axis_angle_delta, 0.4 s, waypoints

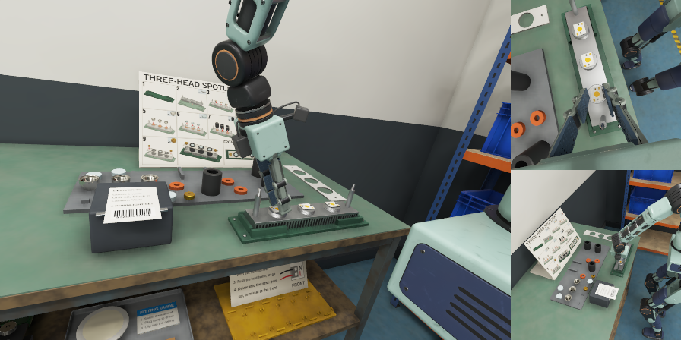R 381 118 67, -2 -43 -90, -100 3 1, 32. Base. Camera -16 397 291, 83 -45 -33, -42 -90 15

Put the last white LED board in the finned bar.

position: 0.0 0.0 0.4; rotation: 0.31 -0.22 0.93 0.1; gripper: 3.2
base: 0.1 0.0 0.0
